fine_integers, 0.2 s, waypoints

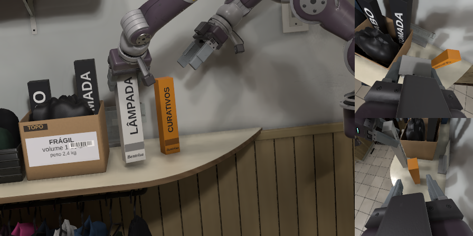R 608 73 244, 38 67 -64, 87 -49 0, 64. L 665 285 225, 63 -41 -65, -54 -84 0, 59. Camera -343 1411 449, 59 -78 -21, -81 -58 -9
60780,7291,24420,-21710,-12741,-10138,6391,66549,28474,22530,25511,-7483,11659,5880

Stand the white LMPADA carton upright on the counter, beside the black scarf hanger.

60746,7286,24435,-21701,-12743,-10139,6391,69430,24789,22655,25230,-7954,11574,5711
